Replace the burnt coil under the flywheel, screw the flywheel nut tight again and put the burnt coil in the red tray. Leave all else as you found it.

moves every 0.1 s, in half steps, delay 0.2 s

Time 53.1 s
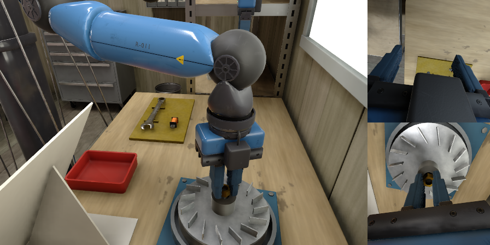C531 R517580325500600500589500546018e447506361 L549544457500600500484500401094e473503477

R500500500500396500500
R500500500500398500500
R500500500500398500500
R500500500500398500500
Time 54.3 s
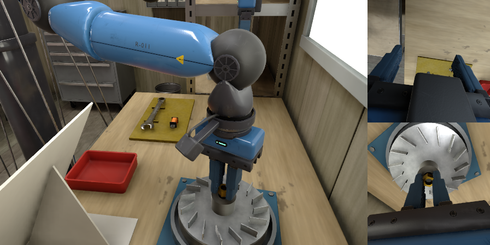C531 R517580325500600500405500530018e447506361 L549544457500600500484500401094e473503477

R501500502500396500500
R501500502500396500500
R499496502500420500500
R498488501500462500500
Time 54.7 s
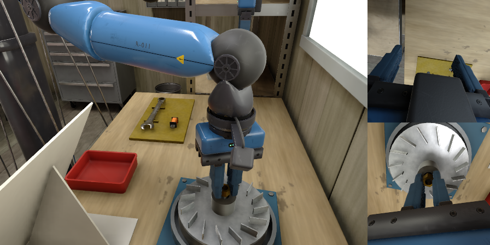C531 R517580325500600500411500454018e447506361 L549544457500600500484500401094e473503477

R500486500
hold
hold
R498498501
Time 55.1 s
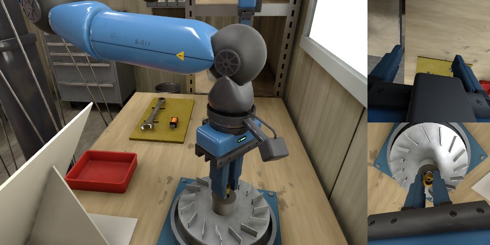C531 R517578325500600500420500440018e447507361 L549544457500600500484500401094e473503477

hold
hold
hold
R498486501
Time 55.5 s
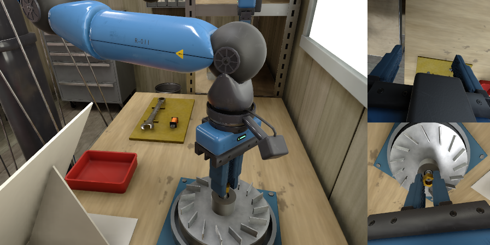C531 R517578325500600500420500440018e447507361 L549544457500600500484500401094e473503477

R495474505
R481480520
R462496536
R447518548
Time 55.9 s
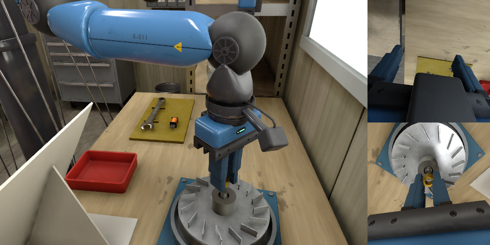C531 R514574328500600500420500440018e444509363 L549544457500600500484500401094e473503477

R437534557
R431542563
R431542563
R433542563
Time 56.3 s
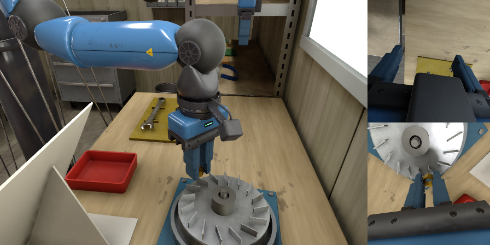C531 R502581339500600500420500440018e429517372 L549544457500600500484500401094e473503477

R434544562
R444552551
R458560537
R475560522
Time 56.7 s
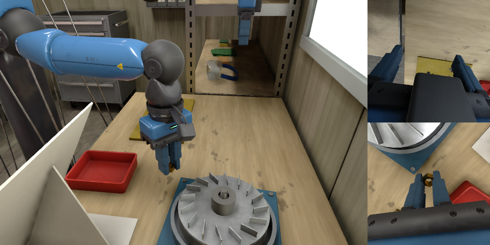C531 R489591352500600500420500440018e414521380 L549544457500600500484500401094e473503477

R490552509
R499538502
R500526500
R500512500
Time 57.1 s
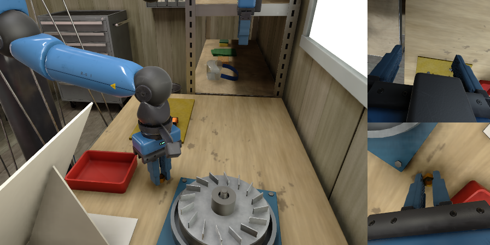C531 R485602355500600500420500440018e413521380 L549544457500600500484500401094e473503477

hold
hold
hold
R500500500500500500514
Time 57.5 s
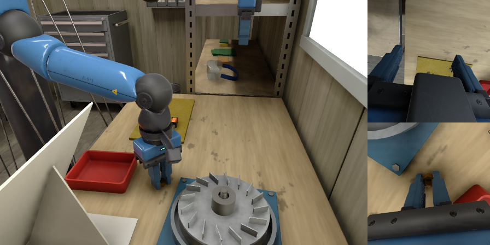C531 R485604355500600500420500440018e413521380 L549544457500600500484500401094e473503477

hold
hold
hold
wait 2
R500496500
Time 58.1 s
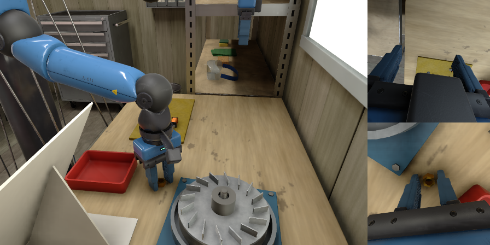C531 R485604355500600500420500440032e413521380 L549544457500600500484500401094e473503477

R500484500
R502468499
R508440492
R521420479500502500528
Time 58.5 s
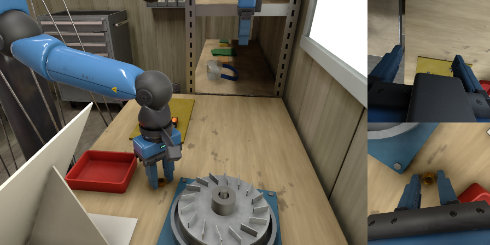C531 R486600355500600500420500440032e412522381 L549544457500600500484500401094e473503477

R542426459500504500500
R561442443500506500500
R572456432501508502500
R575466429501506502500
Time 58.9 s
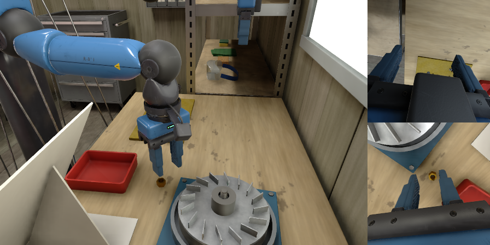C531 R496584345500600500418500443059e420520377 L549544457500600500484500401094e473503477

R575470429500506500500
R573472434500506500500
R561484443499506498500
R546504456498504499500
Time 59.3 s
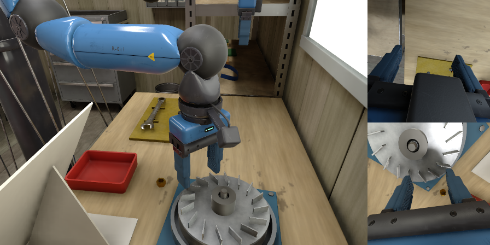C531 R513578330500600501415500447060e439512366 L549544457500600500484500401094e473503477

R524530475
R510548491500502500500
R502546499
R500530500499500498500
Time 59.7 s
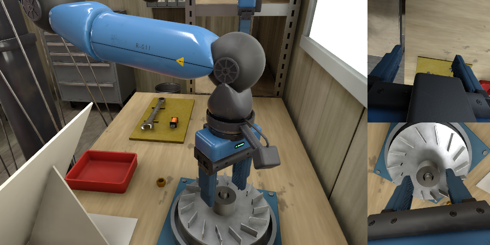C531 R517584325499600500414499448060e449505360 L549544457500600500484500401094e473503477

R498514501
hold
R499500502
R499500502500500500460
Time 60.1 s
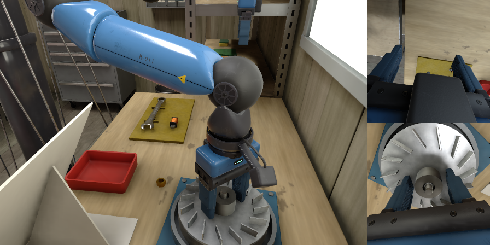C531 R517588325500600500414500448060e450504360 L549544457500600500484500401094e473503477

R498500501500500500460
R500500500500500500460
hold
R500498500500500500460
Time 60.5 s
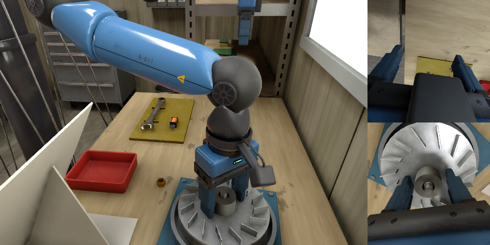C531 R517588325500600500414500448042e450504360 L549544457500600500484500401094e473503477

R500498500500500500490
R500498500500500500490
R500498500500500500490
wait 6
R500488500
R500476500
R502456499
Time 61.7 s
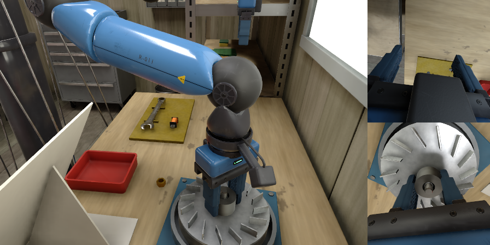C531 R517588325500600500414500448043e449505360 L549544457500600500484500401094e473503477

R502436499
R500420500
R500400506
R505400526499498498500
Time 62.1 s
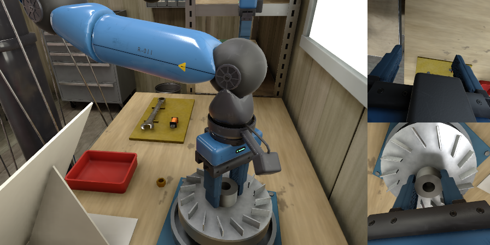C531 R517579325499600500414500448043e447507361 L549544457500600500484500401094e473503477

R514416548499496498500
R516458572500494500500
R521492590500492500500
R521512598500492500500
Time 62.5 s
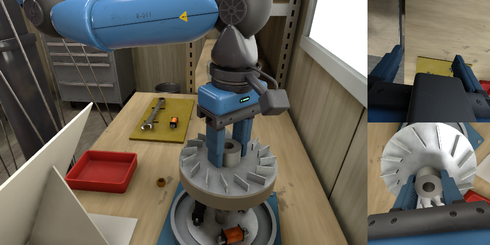C531 R520565337500600500416500446043e446509366 L549544457500600500484500401094e473502477

R523514597499492498500
R519518596499492498500
R518518595500494500500
R518518593500494500500
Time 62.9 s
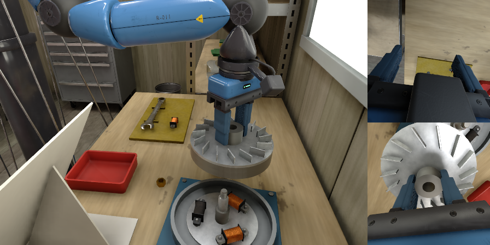C531 R525570356500600500419500441043e446510374 L549544457500600500484500401094e473503477

R521518590499492498500
R518530578500492500500
R514540563
R508546542502498499500
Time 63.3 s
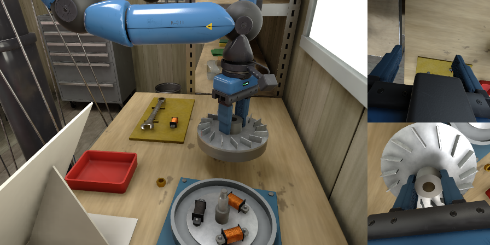C531 R529578375500600500422499437043e450508381 L549544457500600500484500401094e473503477

R505548524501498498500
R501542510499498498500
R499532502
R499520498
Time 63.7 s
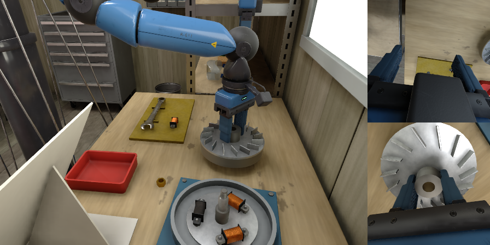C531 R530592381500600500423500436043e455505383 L549544457500600500484500401094e473503477

R499510498
R500498500
R500492500
hold
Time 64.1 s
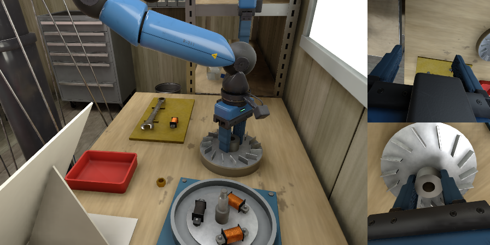C531 R531596381500600500423500436043e458502383 L549544457500600500484500401094e473503477

hold
R498502501500500500518
hold
R498502501
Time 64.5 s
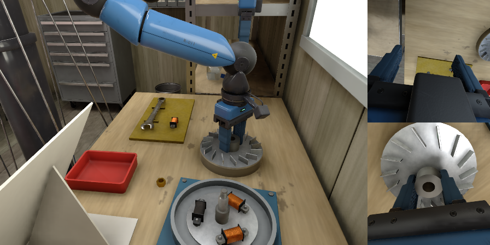C531 R531596381500600500423500436043e459502383 L549544457500600500484500401094e473502477

hold
hold
hold
R498496499
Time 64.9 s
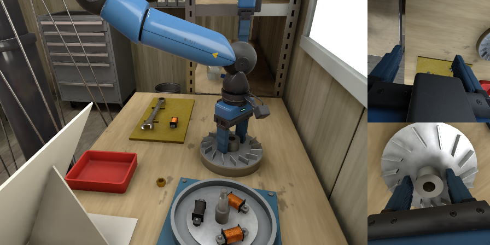C531 R531596381500600500423500436061e459501383 L549544457500600500484500401094e473503477

R498482501
R498466501
R497438497500502500500
R492416488500506500500
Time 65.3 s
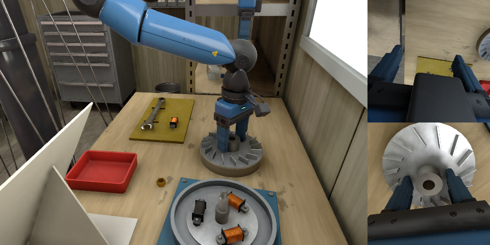C531 R531592381500600500423500436061e456504383 L549544457500600500484500401094e473503477

R484416467500516500500
R474430445501528502468
R468460430501534502500
R466488424501538502500
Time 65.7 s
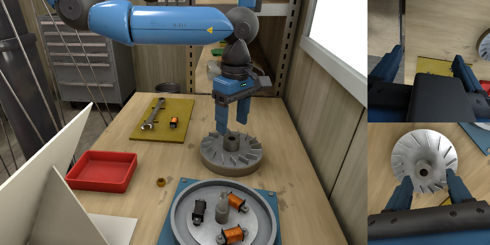C531 R528575374501600500416501446061e448509381 L549544457500600500484500401094e473503477

R466502422501540502500
R466508424498538501500
R466510424498538501500
R464510425500538500500
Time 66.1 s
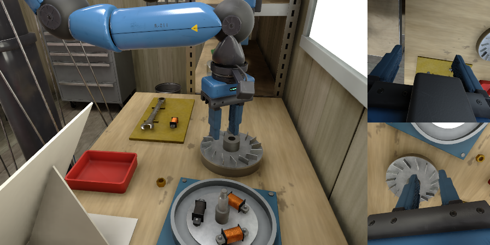C531 R519575355500600500403500476029e442512375 L549544457500600500484500401094e473503477

R464510425500538500500
R466510424498538501500
R466510424498538501500
R467508428500536500500
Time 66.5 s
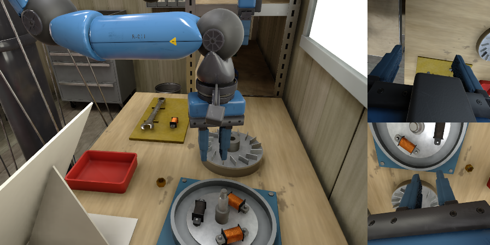C531 R512577341500600500400500501029e438513370 L549544457500600500484500401094e473503477

R474506445500528500500
R483504463498518501500
R493502481498508501500
hold
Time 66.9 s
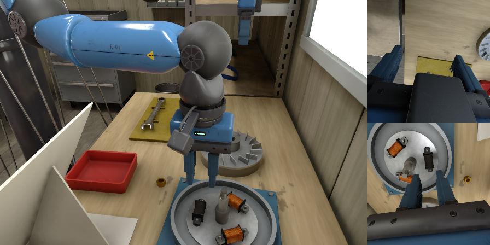C531 R507578328500600500403500524029e436513366 L549544457500600500484500401094e473503477

R500498500500500500500
hold
R500502500
R500512500
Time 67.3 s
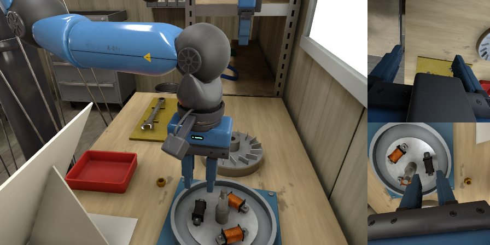C531 R507578328500600500403500524029e436513365 L549544457500600500484500401094e473503477

R498526501
R498542501
R500556500
R500558500
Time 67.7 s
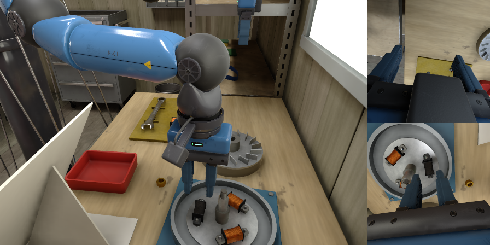C531 R506586328500600500403500524029e437513365 L549544457500600500484500401094e473503477

R500552500
R498538501
R498524501
R500512500
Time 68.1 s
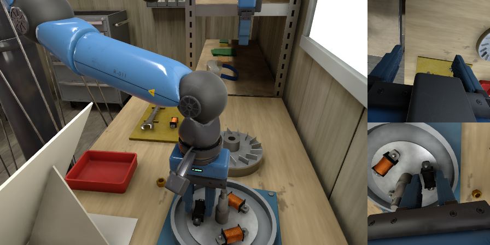C531 R506596328500600500403500524029e440511364 L549544457500600500484500401094e473503477

hold
hold
R498498501500500500472
hold
hold
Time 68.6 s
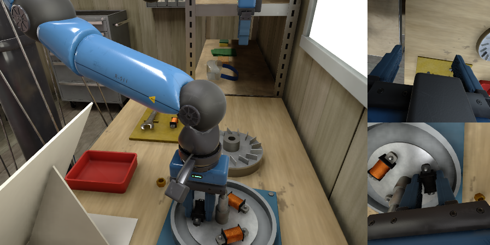C531 R506597328500600500403500524029e440511363 L549544457500600500484500401094e473503477

R500500500
hold
hold
hold
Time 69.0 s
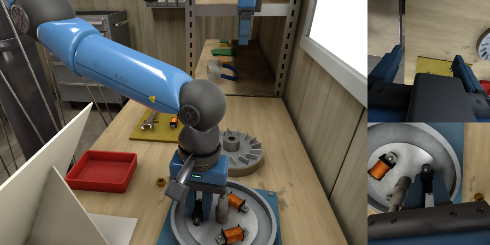C531 R506597328500600500403500524019e440511363 L549544457500600500484500401094e473503477

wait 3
R500502500
hold
hold
R499486498
R499472502
R492460517
R485458535
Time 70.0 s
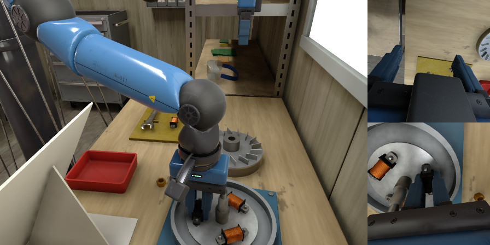C531 R506594328500600500403500524018e439512364 L549544457500600500484500401094e473503477

R475476557
R466496578
R462508592
R459510597
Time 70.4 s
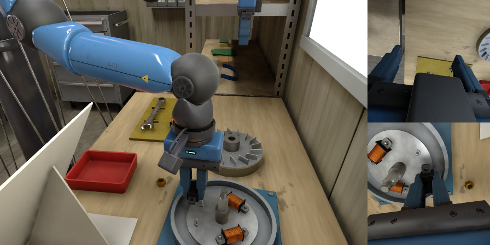C531 R502589337500600500403500524018e429517372 L549544457500600500484500401094e473503477

R457510599
R457510599
R457510599
R459510597
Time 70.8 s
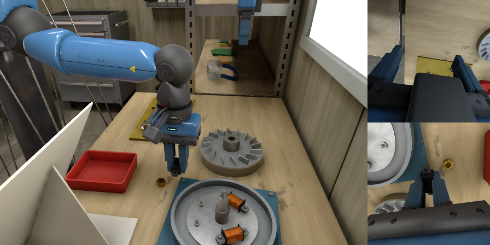C531 R493591359500600499403500524018e415521381 L549544457500600500484500401094e473503477

R464516585
R472522568
R481536543
R493548521
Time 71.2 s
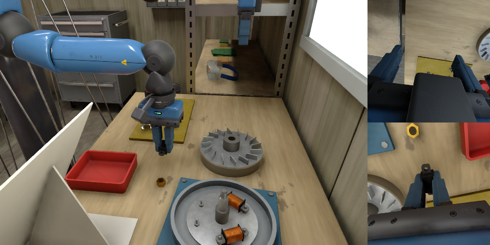C531 R485594378500600499403500524018e406522384 L549544457500600500484500401094e473503477

R498542507
R500526500
R500512500
hold
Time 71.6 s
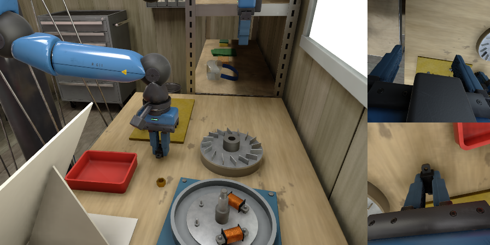C531 R483603383500600500403500524018e407522384 L549544457500600500484500401094e473503477

hold
R500502500
R500502500500500500514
hold
